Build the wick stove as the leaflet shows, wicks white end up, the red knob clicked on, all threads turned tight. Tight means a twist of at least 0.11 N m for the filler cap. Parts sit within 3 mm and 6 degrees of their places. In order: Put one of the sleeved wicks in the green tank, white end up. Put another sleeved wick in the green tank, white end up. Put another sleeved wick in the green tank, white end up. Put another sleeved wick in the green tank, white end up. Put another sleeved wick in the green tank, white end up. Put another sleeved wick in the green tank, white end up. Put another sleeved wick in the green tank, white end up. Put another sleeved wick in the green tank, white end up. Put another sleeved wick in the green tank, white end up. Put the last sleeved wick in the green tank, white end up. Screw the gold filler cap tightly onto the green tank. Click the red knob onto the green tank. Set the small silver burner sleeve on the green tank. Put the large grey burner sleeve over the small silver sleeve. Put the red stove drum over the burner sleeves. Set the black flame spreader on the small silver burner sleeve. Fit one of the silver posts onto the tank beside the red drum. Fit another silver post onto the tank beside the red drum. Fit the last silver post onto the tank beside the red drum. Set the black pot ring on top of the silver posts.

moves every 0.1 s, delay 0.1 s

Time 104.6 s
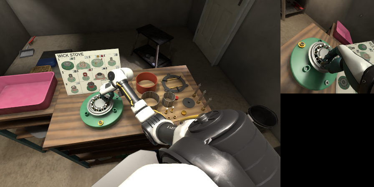C552 R445660364491600501401491491000t515537624i524554625m506552624r490543556l478541551e511620300 E461552

R500505499t501507498i499494498m500497499
R501505499t501508498
R501505498t502509498i498493497m500496498
R501504498
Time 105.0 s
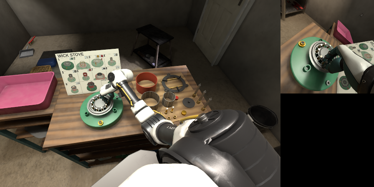C552 R445663364491600501401491491000t515538624i524554625m506552625r490543556l478541551e511620300 E461552

Rt501510497i498494498m499495498
hold
R500498498
hold
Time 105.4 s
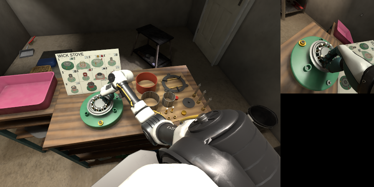C552 R445663364491600501401491491000t515540624i524555626m505551624r490543556l478541551e511620300 E461552

R499498499
hold
hold
hold
